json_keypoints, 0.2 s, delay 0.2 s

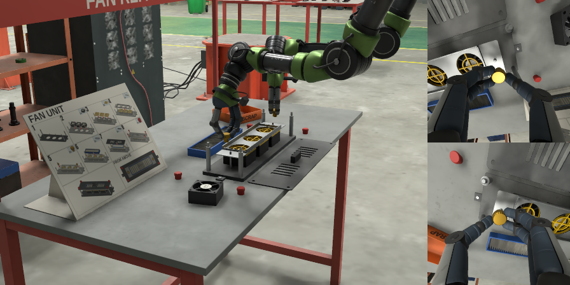R 580 -179 117, 0 0 -100, -34 94 0, 14, tips 0 -17 144, 12 17 147, -12 13 145. L 596 177 127, 0 0 -100, 36 93 0, 14, tips 0 18 145, 12 -14 145, -12 -13 144. Base. Camera -131 1616 647, 45 -83 -32, -88 -47 -1
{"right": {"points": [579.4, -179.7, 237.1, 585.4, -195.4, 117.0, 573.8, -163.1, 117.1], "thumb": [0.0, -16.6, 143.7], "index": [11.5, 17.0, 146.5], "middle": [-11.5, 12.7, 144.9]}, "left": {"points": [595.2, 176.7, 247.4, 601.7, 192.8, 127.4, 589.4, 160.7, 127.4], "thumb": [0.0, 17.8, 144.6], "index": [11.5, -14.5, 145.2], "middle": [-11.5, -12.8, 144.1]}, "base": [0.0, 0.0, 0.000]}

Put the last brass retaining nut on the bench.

{"right": {"points": [566.4, -278.6, 246.5, 570.4, -288.3, 126.6, 563.6, -269.5, 126.5], "thumb": [0.0, 4.5, 133.7], "index": [11.5, -4.1, 137.5], "middle": [-11.5, -3.3, 137.9]}, "left": {"points": [624.6, 272.1, 263.7, 631.7, 278.5, 143.7, 616.9, 265.0, 143.8], "thumb": [0.0, -2.9, 136.0], "index": [11.5, 5.5, 136.0], "middle": [-11.5, 2.4, 137.3]}, "base": [-0.1, 0.0, 0.000]}
